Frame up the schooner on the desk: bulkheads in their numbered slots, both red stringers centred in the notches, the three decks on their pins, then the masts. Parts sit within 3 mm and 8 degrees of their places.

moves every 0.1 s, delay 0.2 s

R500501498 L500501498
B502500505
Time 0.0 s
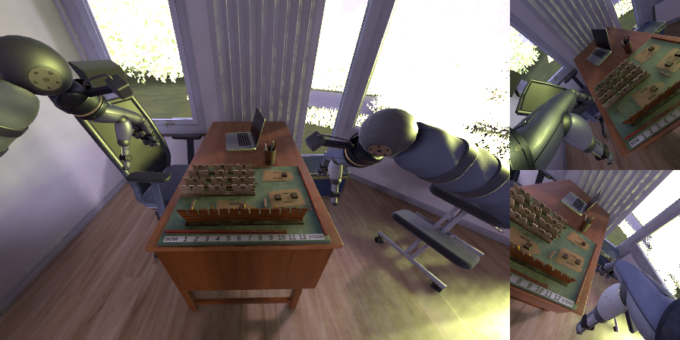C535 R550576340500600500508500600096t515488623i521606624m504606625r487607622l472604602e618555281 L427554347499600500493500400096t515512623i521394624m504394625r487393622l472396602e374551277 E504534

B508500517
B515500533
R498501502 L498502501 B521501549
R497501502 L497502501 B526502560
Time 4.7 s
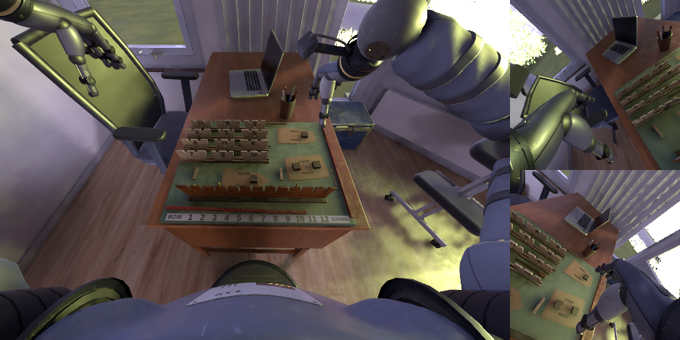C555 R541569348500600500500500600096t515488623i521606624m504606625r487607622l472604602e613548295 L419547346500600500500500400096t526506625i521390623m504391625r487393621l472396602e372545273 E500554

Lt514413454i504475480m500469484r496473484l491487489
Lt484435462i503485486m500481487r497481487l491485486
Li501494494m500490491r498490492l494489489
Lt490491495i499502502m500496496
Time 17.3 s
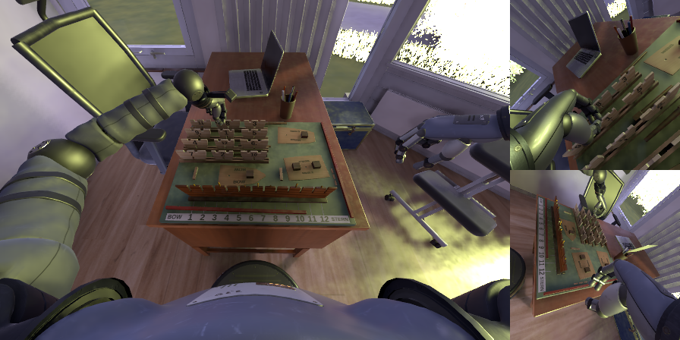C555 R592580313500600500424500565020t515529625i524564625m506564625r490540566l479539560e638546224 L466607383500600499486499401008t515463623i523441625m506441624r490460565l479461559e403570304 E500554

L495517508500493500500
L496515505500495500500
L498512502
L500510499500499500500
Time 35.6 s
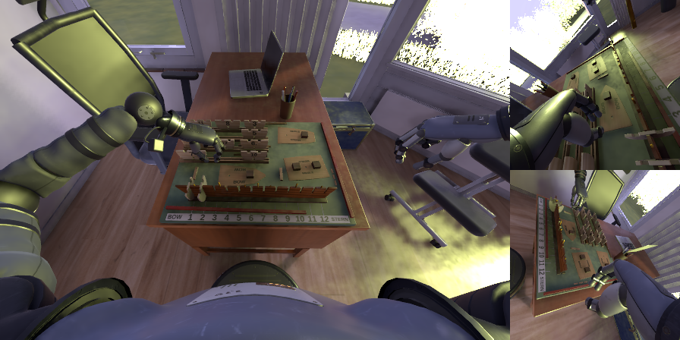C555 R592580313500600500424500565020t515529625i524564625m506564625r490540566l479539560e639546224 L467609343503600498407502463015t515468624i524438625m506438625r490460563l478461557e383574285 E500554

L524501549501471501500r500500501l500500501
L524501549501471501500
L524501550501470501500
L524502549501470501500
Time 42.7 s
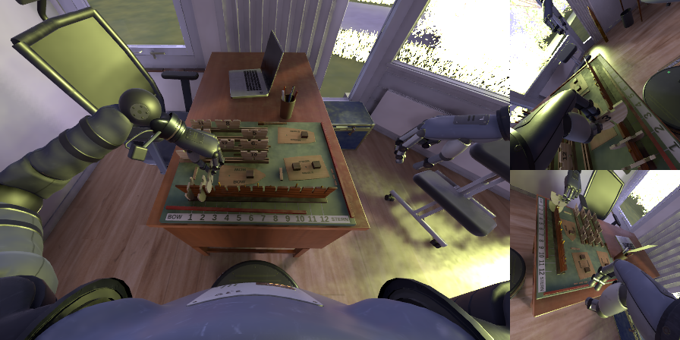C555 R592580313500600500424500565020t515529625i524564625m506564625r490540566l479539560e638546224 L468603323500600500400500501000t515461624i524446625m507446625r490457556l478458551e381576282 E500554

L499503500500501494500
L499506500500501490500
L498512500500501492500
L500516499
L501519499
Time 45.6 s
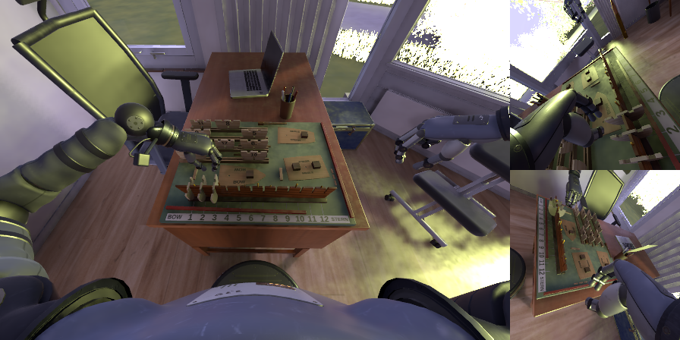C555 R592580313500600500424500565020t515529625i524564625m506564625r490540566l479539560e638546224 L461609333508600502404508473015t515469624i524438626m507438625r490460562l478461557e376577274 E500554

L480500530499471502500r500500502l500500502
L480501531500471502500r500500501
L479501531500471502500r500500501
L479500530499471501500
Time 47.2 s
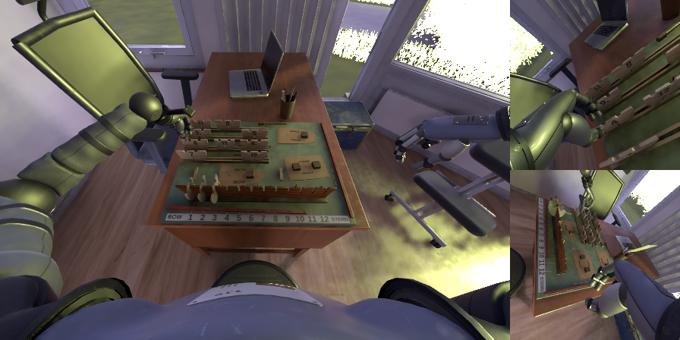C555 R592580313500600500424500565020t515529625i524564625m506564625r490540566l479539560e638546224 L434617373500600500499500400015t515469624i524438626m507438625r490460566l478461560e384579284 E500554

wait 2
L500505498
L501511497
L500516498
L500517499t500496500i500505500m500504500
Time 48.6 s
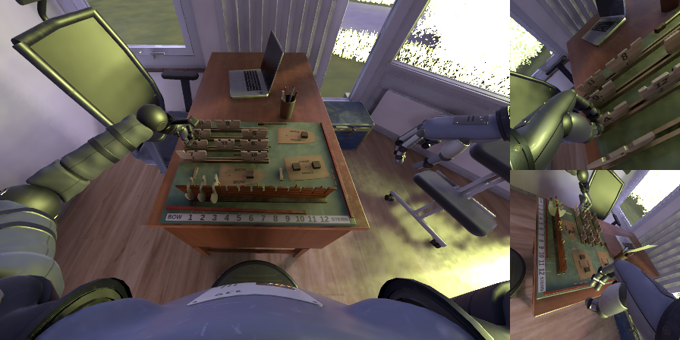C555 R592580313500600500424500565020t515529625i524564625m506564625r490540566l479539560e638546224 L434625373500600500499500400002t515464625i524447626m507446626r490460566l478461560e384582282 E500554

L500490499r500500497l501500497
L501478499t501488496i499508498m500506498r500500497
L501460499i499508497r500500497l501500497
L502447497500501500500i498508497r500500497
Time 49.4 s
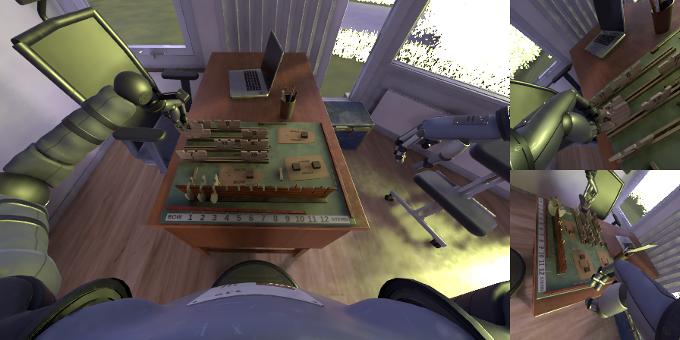C555 R592580313500600500424500565020t515529625i524564625m506564625r490540566l479539560e638546224 L437599369500600500488500401000t515462624i524447626m506446625r490460559l479461554e382573285 E500554

L527499468499528500500
L528501468499529500500
L529501468500529499500i498507497r500499499l500499499
L528501467500528499500
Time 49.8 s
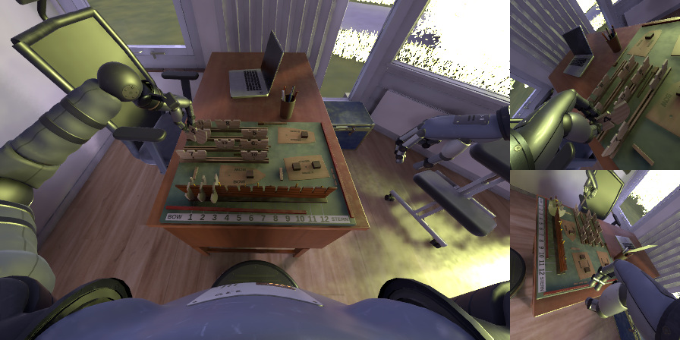C555 R592580313500600500424500565020t515529625i524564625m506564625r490540566l479539560e639546224 L448595356499600500449500414000t515462624i524447626m506446625r490459557l479460552e380571282 E500554

L528501467499528500500
L528501468499529500500r499499499l500499499
L528501468500529500500
L527500468500528500500
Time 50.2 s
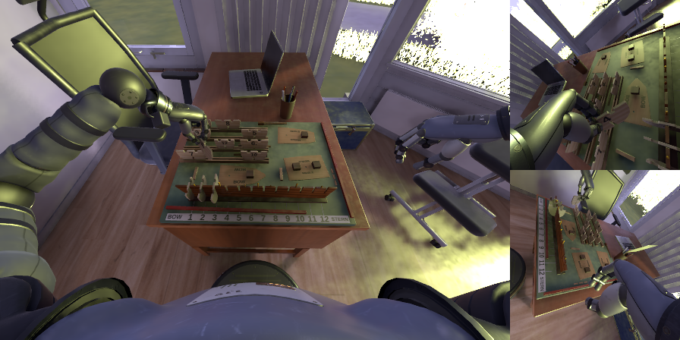C555 R592580313500600500424500565020t515529625i524564625m506564625r490540566l479539560e639546224 L460596343499600500418499443000t515462624i524447626m506446625r490458556l478459551e381573283 E500554

L528500468499528500500
L527502469499528500500
L525506472499525499500
L520511476500520499500
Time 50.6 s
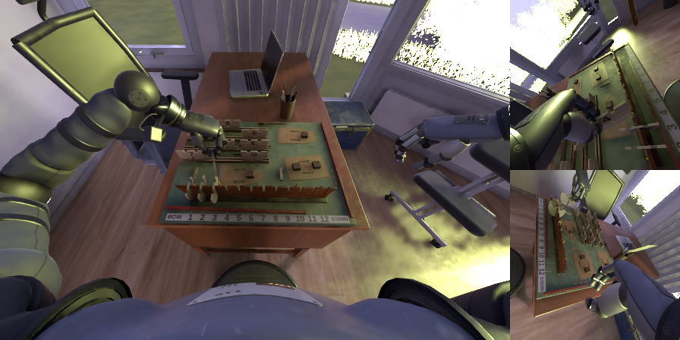C555 R592580313500600500424500565020t515529625i524564625m506564625r490540566l479539560e639546224 L472596329499600500402499482000t515462624i524447626m506446625r490458556l478458551e385575288 E500554

L511515485500512500500
L504515494
L501512498
L500508499
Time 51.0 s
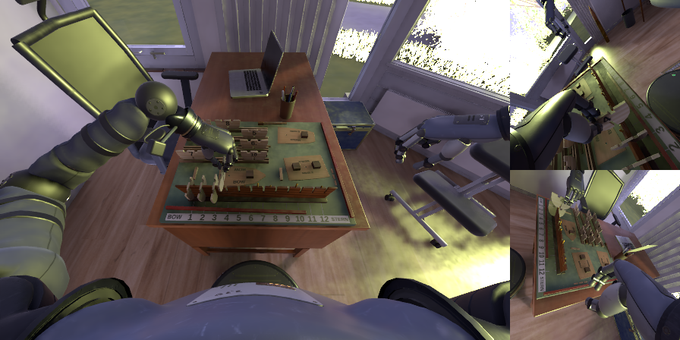C555 R592580313500600500424500565020t515529625i524564625m506564625r490540566l479539560e638546224 L478601323499600500400499501000t515462624i524447626m506446625r490458556l478458551e389579289 E500554

L500504499500500500500
hold
L500501499
hold
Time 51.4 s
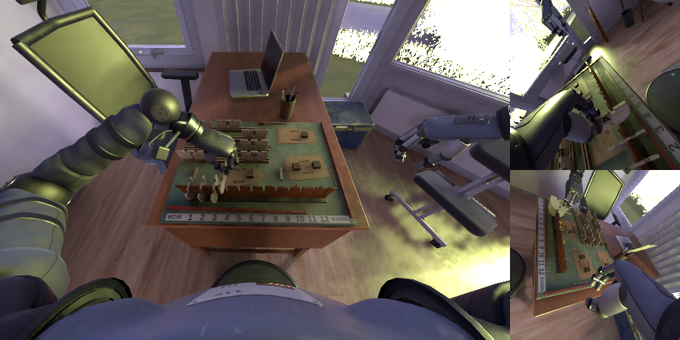C555 R592580313500600500424500565020t515529625i524564625m506564625r490540566l479539560e638546224 L478603323500600499400500501000t515462624i524447626m506446625r490458556l478458551e389580289 E500554

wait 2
L499502499500498495500
L499506499500497491500
L499511498500498494500
L499515498
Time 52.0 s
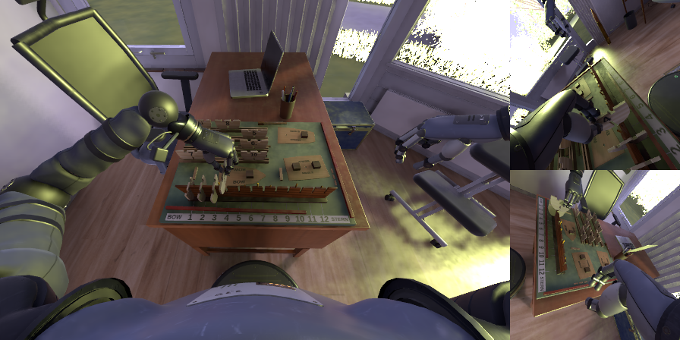C555 R592580313499600500424500565020t515529625i524564625m506564625r490540566l479539560e638546224 L478604323506600499400506499000t515462624i524447626m506446625r490458556l478458551e386582285 E500554

L500519499
L501520499
L501518499
L500517499
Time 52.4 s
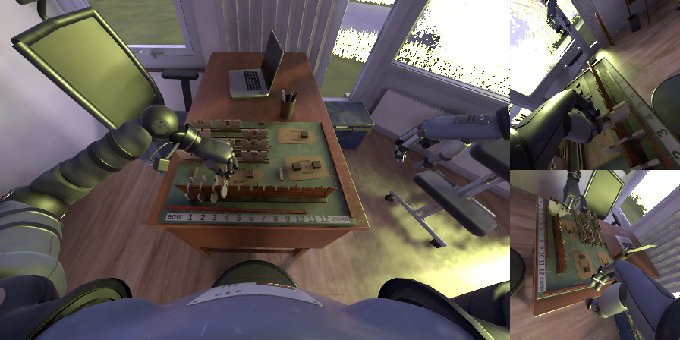C555 R592580313500600500424500565020t515529625i524564625m506564625r490540566l479539560e638546224 L478611323508600499400508499000t515462624i524447626m506446625r490458556l478458551e386585283 E500554

L500516499
L500516498
L500513498
L500510499e500501500
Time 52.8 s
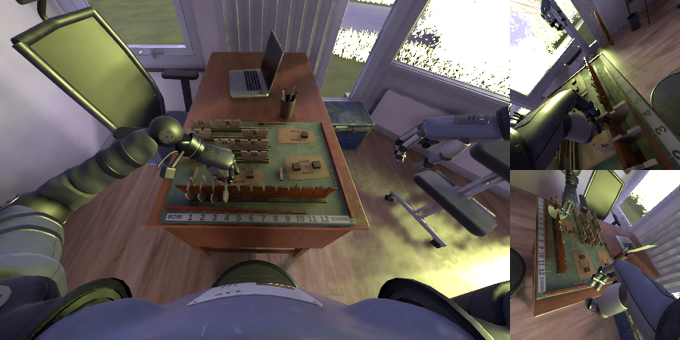C555 R592580313500600500424500565020t515529625i524564625m506564625r490540566l479539560e638546224 L478618323508600499400508499000t515462624i524447626m506446625r490458556l478458551e386587281 E500554

L500505499
hold
hold
hold
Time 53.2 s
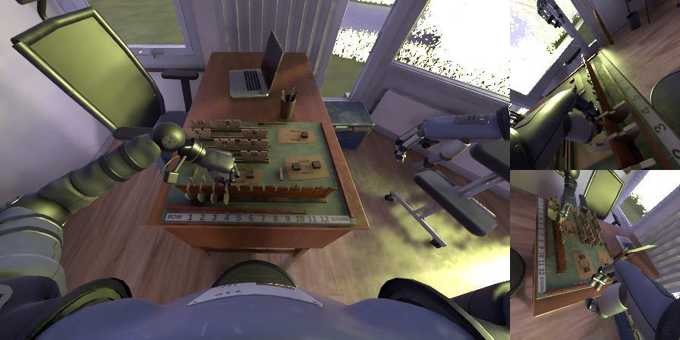C555 R592580313500600500424500565020t515529625i524564625m506564625r490540566l479539560e638546224 L478621323508600499400508499000t515462624i524447626m506446625r490458556l478458551e385587280 E500554

hold
L500501499t500494498i499504499m500503498
L500502499t500501500i500501500m500501500
Lt500502500i500499500m500498500
L500499499t500502500i500497500m500497500
L500491499t500503500i500495500m500496500
L501480500500499500500t500505500i500492499m500493500r500501502l500501501
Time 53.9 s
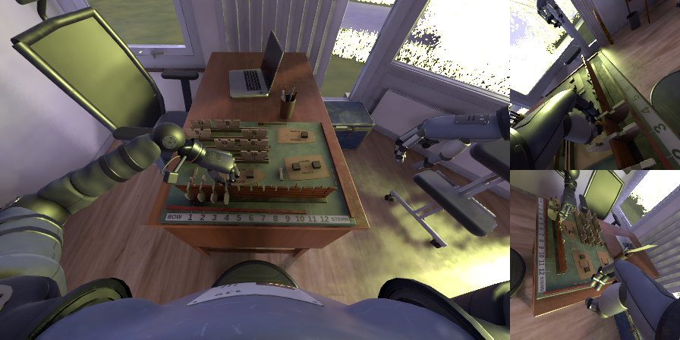C555 R592580313500600500424500565020t515529625i524564625m506564625r490540566l479539560e638546224 L478621323508600499400508499005t515465624i524445626m506444625r490458556l478458551e385587280 E500554

L503472508500493500500t500503500r501503503l501503503
L506471518501487500500r500501506l500501504
L508481528500480501500r500501504l500500505
L510493536500474501500t500501500r500500503l501501505
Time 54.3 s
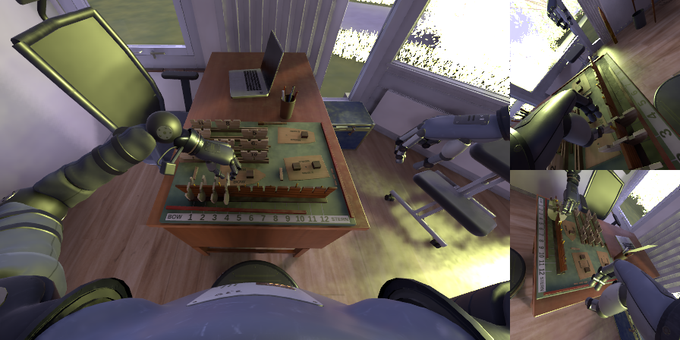C555 R592580313500600500424500565020t515529625i524564625m506564625r490540566l479539560e639546224 L479610327508600500401508489015t515468624i524438625m506438625r490460559l478460553e386584284 E500554

L511500540500471501500r500500502
L511501540500471502500r500500502l501501503
L511501540500472502500r500500502
L512501540500472501500r500500502
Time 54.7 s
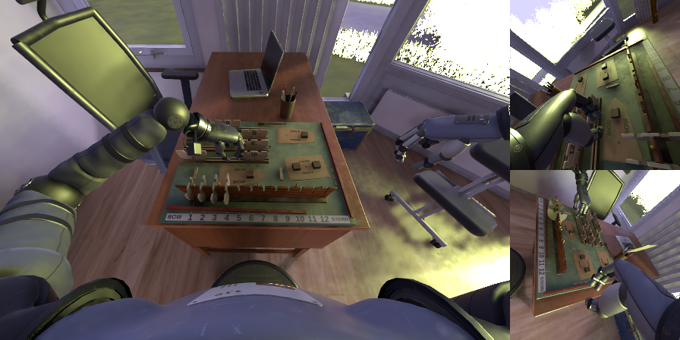C555 R592580313500600500424500565020t515529625i524564625m506564625r490540566l479539560e639546224 L483609344505600502413505450016t515469624i524437625m506438625r490460563l479461559e393584291 E500554

L511501540499471501500r500500502
L511501540499471501500
L511501540500471502500
L511501540500471502500
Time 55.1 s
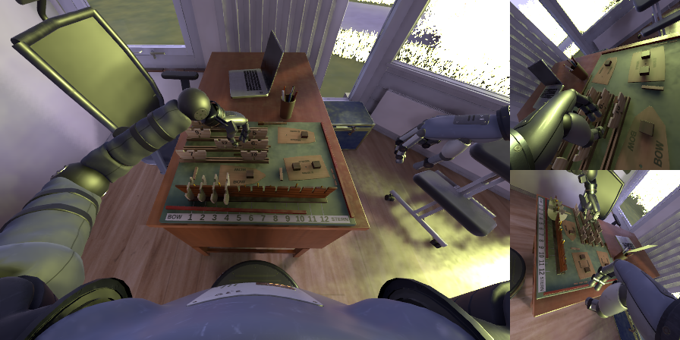C555 R592580313500600500424500565020t515529625i524564625m506564625r490540566l479539560e638546224 L488609364502600501446502416016t515469624i524437625m506438625r490460566l479461560e406584300 E500554

L511501540499471501500
L511503539499472501500
L509509534500476501500
L507516527500481501500
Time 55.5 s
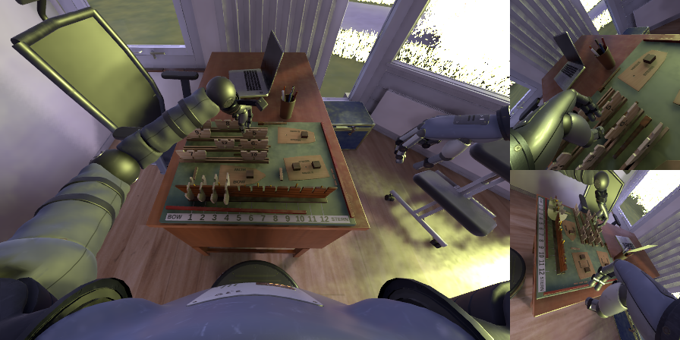C555 R592580313500600500424500565020t515529625i524564625m506564625r490540566l479539560e638546224 L492609379501600500480500402016t515469624i524437625m506438625r490460566l479461560e423582309 E500554

L504519515500489501500e522499504
L501517504
L499511499501499500500
hold
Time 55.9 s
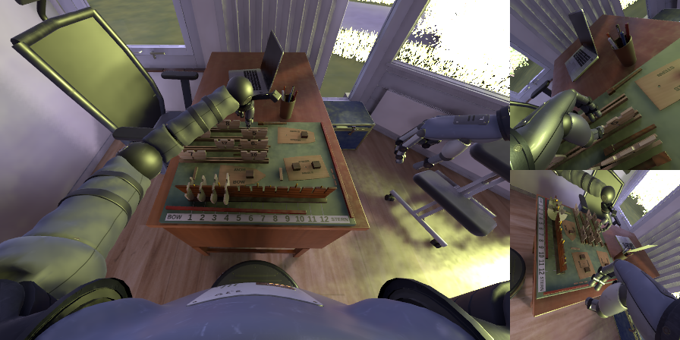C555 R592580313500600500424500565020t515529625i524564625m506564625r490540566l479539560e638546224 L494616387500600499498499400016t515469624i524437625m506438625r490460566l479461560e431581310 E500554

hold
hold
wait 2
L500506498
L500511498
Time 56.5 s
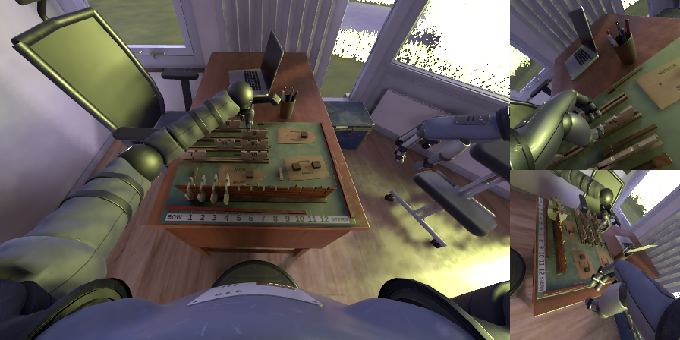C555 R592580313500600500424500565020t515529625i524564625m506564625r490540566l479539560e638546224 L494617387500600500499500400016t515469624i524437625m506438625r490460566l479461560e431582310 E500554

L500516498
L500517498t500497500i500503500m500504500
L499514498t500496500i500504500m500505500
L499508499t500496500i500504500m500505500
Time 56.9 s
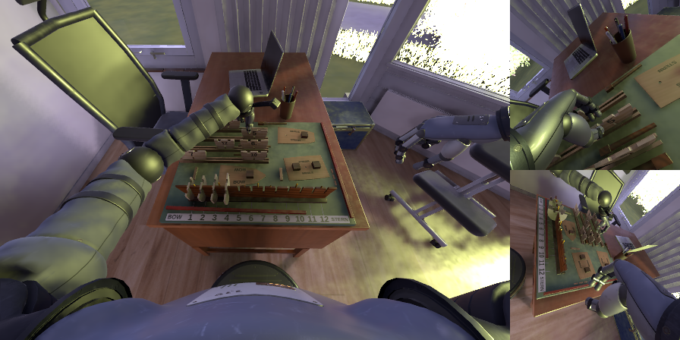C555 R592580313500600500424500565020t515529625i524564625m506564625r490540566l479539560e638546224 L494623387500600500499500400015t515468624i524438625m506438625r490460566l479461560e432585309 E500554

L499505499t500496500i500504500m500505500
L500502499t500496500i500504500m500505500
Li500504500m500505500
Lt500500501i500505500m500501499
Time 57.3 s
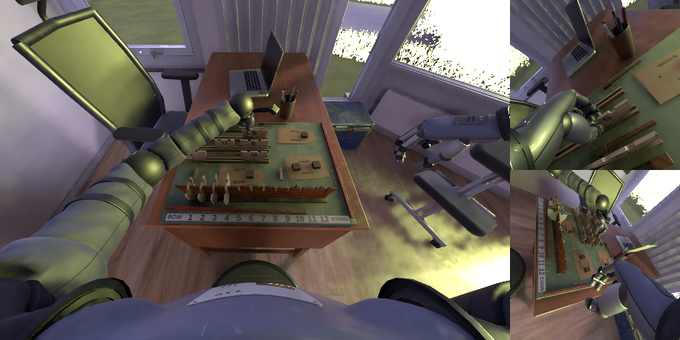C555 R592580313500600500424500565020t515529625i524564625m506564625r490540566l479539560e638546224 L494625387500600500499500400005t515464624i524442625m506444626r490460566l479461560e432586309 E500554

Lt500501500i500505500m500500499
L500499498t501497499i499500500m500502499
L500491498t501491497i499501499m500505499r500500499l500500499
L500479499t501486496i499503498m500507498r500500497l500500497
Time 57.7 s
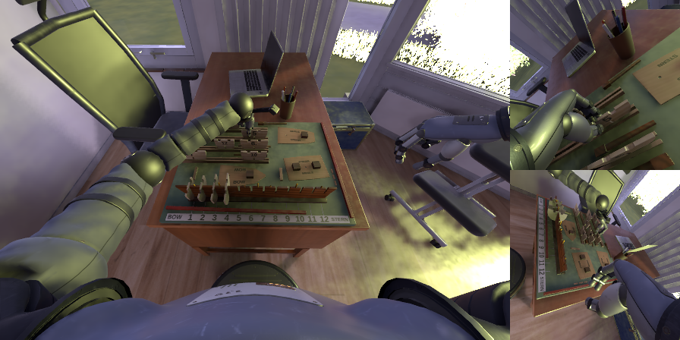C555 R592580313500600500424500565020t515529625i524564625m506564625r490540566l479539560e638546224 L494625387500600500499500400003t515465625i524447626m506446625r490460566l479461560e432586309 E500554

L500462499t501486495i499505498m500507497l501500497
L500450496500502500500i499506498r500500497e501476510
L499451486500509500500r500500497l501499497e491478507
L497461475500516500500t501488496m499507496
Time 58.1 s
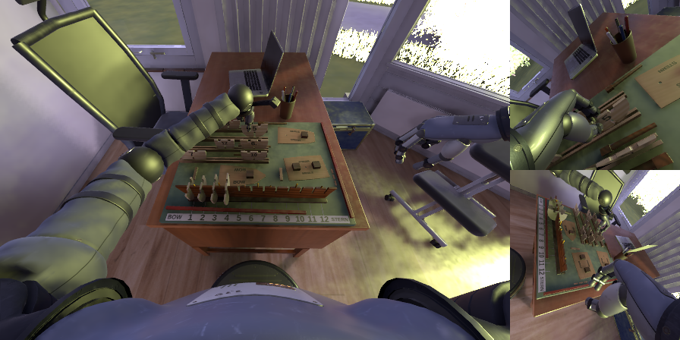C555 R592580313500600500424500565020t515529625i524564625m506564625r490540566l479539560e638546224 L494613387500600500499500400000t515462624i524446625m507447626r490460563l479461557e431580311 E500554

L496478466499523500500r500500497l500500498
L496492462499527500500r500499497l500500498
L496500460500528500500
L496501459500528500500
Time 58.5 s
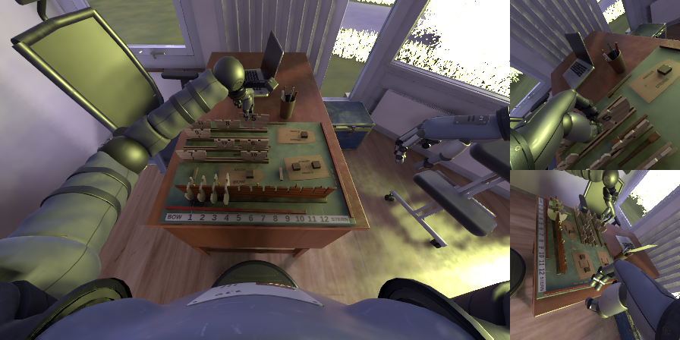C555 R592580313499600500424500565020t515529625i524564625m506564625r490540566l479539560e638546224 L493599374500600500467500406000t515462624i524446625m507447625r490460559l479460554e420578309 E500554

L496501459499528500500r500499498l500499498
L496502459499528500500
L497502460499528499500
L497502460499528499500r499499499l500499499
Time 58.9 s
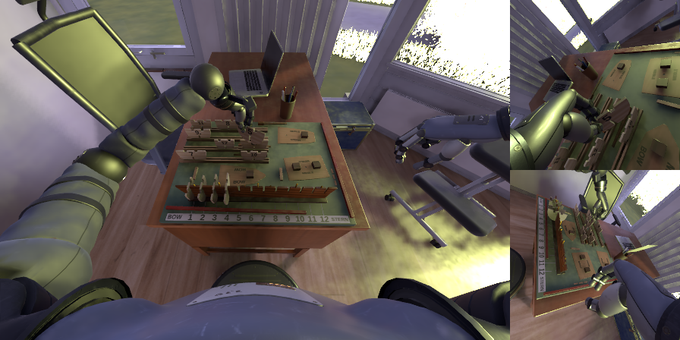C555 R592580313499600500424500565020t515529625i524564625m506564625r490540566l479539560e638546224 L491598359499600500436500423000t515462624i524446625m507447625r490459557l479460552e409581303 E500554

L496501460499528500500e484501490
L496501459499528500500e486500491
L497501459500528500500
L497501461500527500500
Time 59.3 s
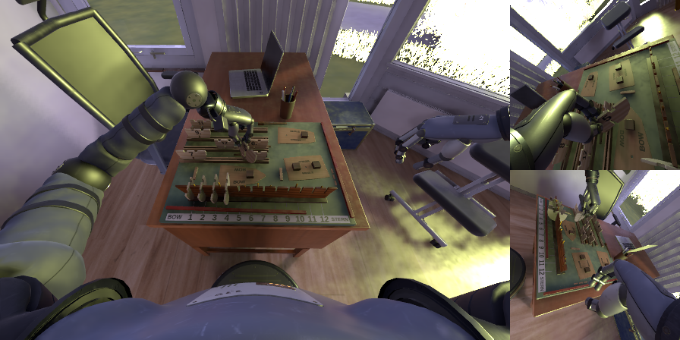C555 R592580313499600500424500565020t515529625i524564625m506564625r490540566l479539560e638546224 L489599340500600500408500460000t515462624i524446625m507447625r490458556l478458551e401581299 E500554

L497502465499524500500
L497503470499521500500
L499507480499514500500
L500511490499506500500
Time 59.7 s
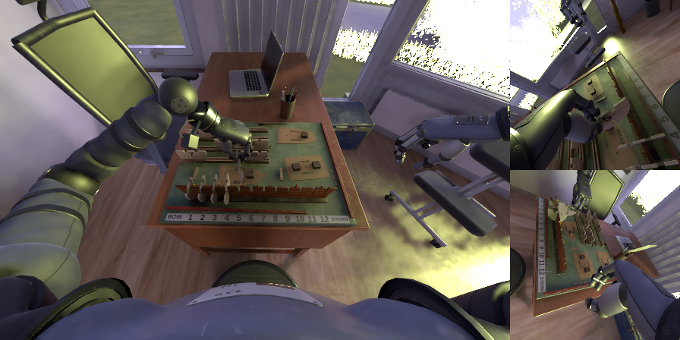C555 R592580313500600500424500565020t515529625i524564625m506564625r490540566l479539560e638546224 L488599325500600500400500496000t515462624i524446625m507447625r490458556l478458551e398582296 E500554

L500511496
L500508499
L500504499
hold
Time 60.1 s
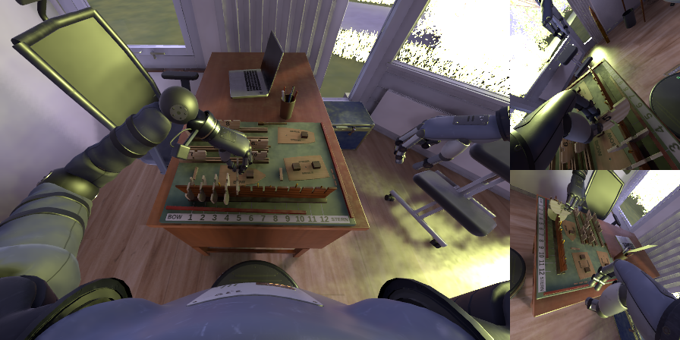C555 R592580313500600500424500565020t515529625i524564625m506564625r490540566l479539560e638546224 L488603323500600500400500501000t515462624i524446625m507447625r490458556l478458551e397584294 E500554

hold
hold
hold
L500503499500504496500
L499506499499506493500
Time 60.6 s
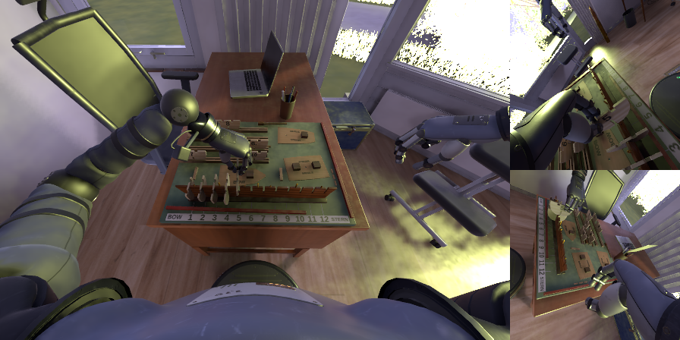C555 R592580313500600500424500565020t515529625i524564625m506564625r490540566l479539560e638546224 L488603323500600499400500501000t515462624i524446625m507447625r490458556l478458551e397584294 E500554

L499512500499504495500
L500516499
L501519499
L501519499
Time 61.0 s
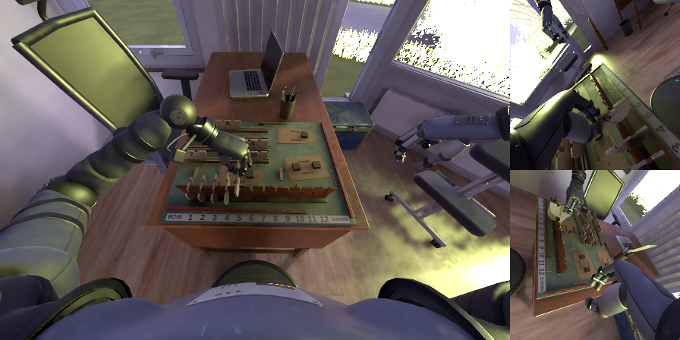C555 R593580313500600500424500565020t515529625i524564625m506564625r490540566l479539560e639546224 L488607323506600498400506507000t515462624i524446625m507447625r490458556l478458551e396588291 E500554

L500518499
L500517499
L500517498t500488496i498505498m499508496r500499500
L500516498
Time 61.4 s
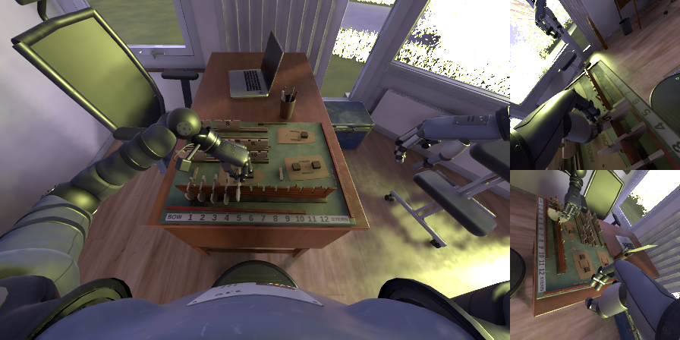C555 R592580313500600500424500565020t515529625i524564625m506564625r490540566l479539560e638546224 L488615323506600498400506507000t515462624i524446625m507447625r490458556l478458551e396591289 E500554

L500513499
L500509499
L500505498
hold
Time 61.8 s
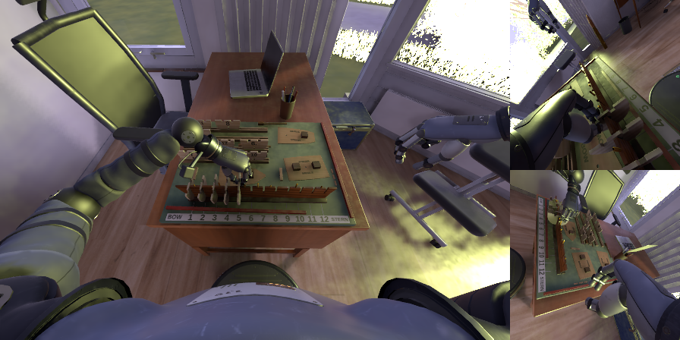C555 R592580313500600500424500565020t515529625i524564625m506564625r490540566l479539560e638546224 L488621323506600498400506507000t515462624i523446625m507448625r490457556l478458551e396593287 E500554

hold
hold
hold
L500501499t500494498i500503499m499504498
Lt500499500i500501500m500501500
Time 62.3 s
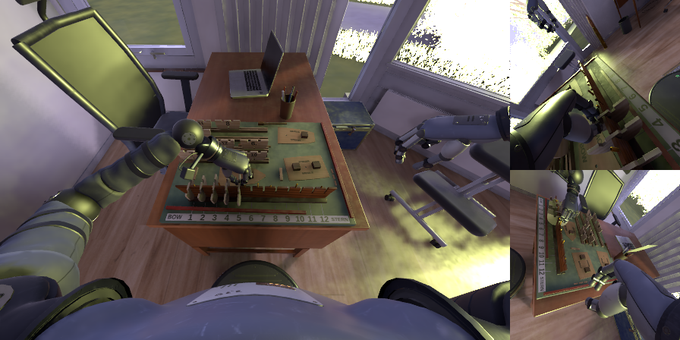C555 R592580313500600500424500565020t515529625i524564625m506564625r490540566l479539560e638546224 L488621323506600498400506507000t515462624i523446625m507448625r490457556l478458551e396594287 E500554

Lt500501500i500498500m500498500
L500499499t500502500i500497500m500497500
L500491499t500503500i500496500m500496500
L500481501500499500500t500506500i500494500m500492500r500501502l500501501
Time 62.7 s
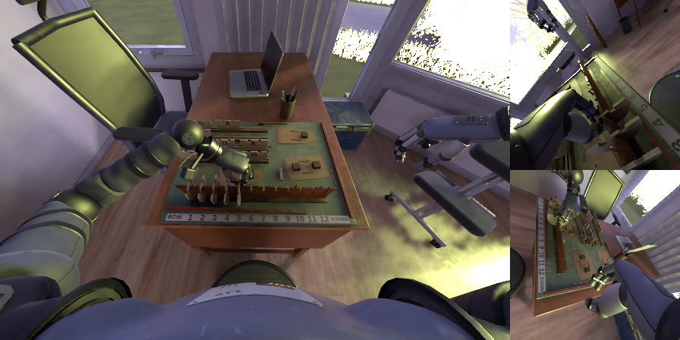C555 R592580313500600500424500565020t515529625i524564625m506564625r490540566l479539560e638546224 L488621323506600498400506507004t515464624i524444625m507445625r490457556l478458551e396593287 E500554

L502479508500492500500t500504500i500495500r500503503l501503503
L503482517501483501500t500502500r500502506l501502505
L504490523500476501500r500501504
L504497527500473501500l500500502
